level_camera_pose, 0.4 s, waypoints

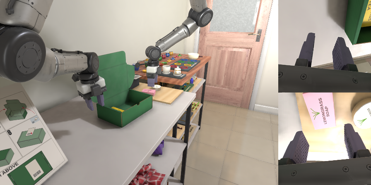R 74 368 1070, 0 100 0, 30 1 95, 66. L -177 325 690, 8 99 10, 78 -13 61, 35. Base. Camera 457, 0 37 93, 100 1 0
R519592517500600500530501595066 L456581422508599510578487561035 B500500500

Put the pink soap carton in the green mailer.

R514600519500600499529501596063
